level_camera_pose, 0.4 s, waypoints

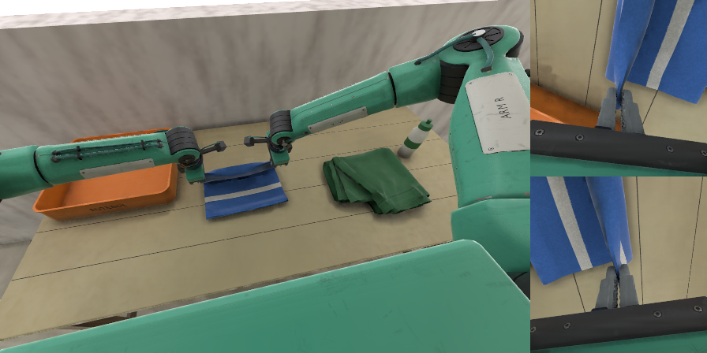R 30 544 494, -9 95 29, -25 -31 92, 4. L -219 545 430, -8 95 31, 25 31 -92, 8. Base. Head -12 52. Camera 658, 0 79 61, 100 0 0
R508636373491595529475469592004 L445636357492595531525531408008 B500500500 E500500

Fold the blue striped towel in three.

R510642364488590542477456587000 L448642348489590542524543413006 B500501500
